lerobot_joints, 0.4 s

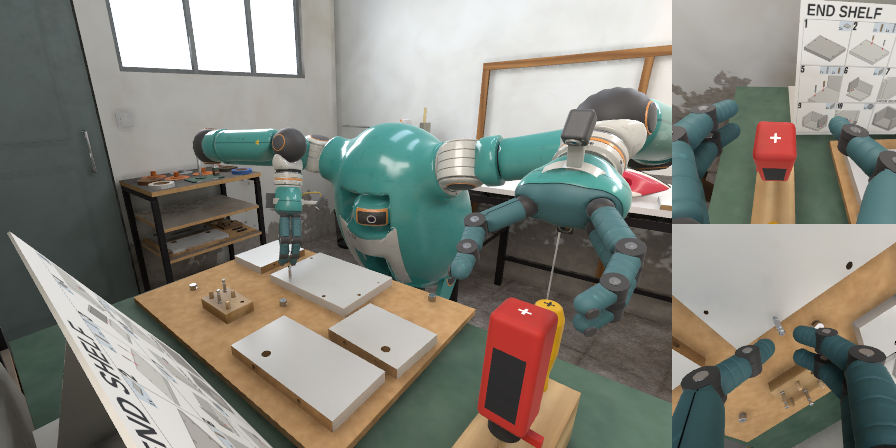R joints 118 45 -70 117 85 -86 38, 441 21 88, 25 15 -96, 46 85 25, 15, tips 0 -17 145, 12 16 147, -12 16 146. L joints 137 120 -103 104 -87 37 -78, 586 502 249, 87 -7 -49, -8 -100 1, 80, tips 0 49 145, 12 -48 147, -12 -48 147. Torso joints 390. Base. Camera 874 567 391, -69 -64 -32, -67 74 -3
{"right_j1.pos": 118.0, "right_j2.pos": 45.4, "right_j3.pos": -70.0, "right_j4.pos": 116.8, "right_j5.pos": 84.8, "right_j6.pos": -85.8, "right_j7.pos": 37.9, "right_grip.pos": 12, "right_thumb_x.pos": 0.0, "right_thumb_y.pos": -16.8, "right_thumb_z.pos": 145.4, "right_index_x.pos": 11.5, "right_index_y.pos": 16.0, "right_index_z.pos": 146.6, "right_middle_x.pos": -11.5, "right_middle_y.pos": 15.6, "right_middle_z.pos": 146.4, "left_j1.pos": 137.5, "left_j2.pos": 119.7, "left_j3.pos": -102.6, "left_j4.pos": 103.9, "left_j5.pos": -86.6, "left_j6.pos": 37.4, "left_j7.pos": -78.2, "left_grip.pos": 63, "left_thumb_x.pos": 0.0, "left_thumb_y.pos": 49.0, "left_thumb_z.pos": 145.4, "left_index_x.pos": 11.5, "left_index_y.pos": -47.7, "left_index_z.pos": 146.8, "left_middle_x.pos": -11.5, "left_middle_y.pos": -47.7, "left_middle_z.pos": 146.8, "t1.pos": 390.3, "forward.pos": 0.0, "left.pos": 0.0, "turn_left.pos": 0.0}

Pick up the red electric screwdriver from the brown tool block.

{"right_j1.pos": 117.9, "right_j2.pos": 45.4, "right_j3.pos": -70.1, "right_j4.pos": 116.7, "right_j5.pos": 84.7, "right_j6.pos": -85.8, "right_j7.pos": 37.9, "right_grip.pos": 12, "right_thumb_x.pos": 0.0, "right_thumb_y.pos": -16.5, "right_thumb_z.pos": 145.3, "right_index_x.pos": 11.5, "right_index_y.pos": 15.9, "right_index_z.pos": 146.6, "right_middle_x.pos": -11.5, "right_middle_y.pos": 14.9, "right_middle_z.pos": 146.3, "left_j1.pos": 135.4, "left_j2.pos": 120.5, "left_j3.pos": -104.1, "left_j4.pos": 104.7, "left_j5.pos": -87.0, "left_j6.pos": 34.4, "left_j7.pos": -78.7, "left_grip.pos": 48, "left_thumb_x.pos": 0.0, "left_thumb_y.pos": 39.2, "left_thumb_z.pos": 145.4, "left_index_x.pos": 11.5, "left_index_y.pos": -41.2, "left_index_z.pos": 146.8, "left_middle_x.pos": -11.5, "left_middle_y.pos": -41.2, "left_middle_z.pos": 146.8, "t1.pos": 390.3, "forward.pos": 0.0, "left.pos": 0.0, "turn_left.pos": 0.0}
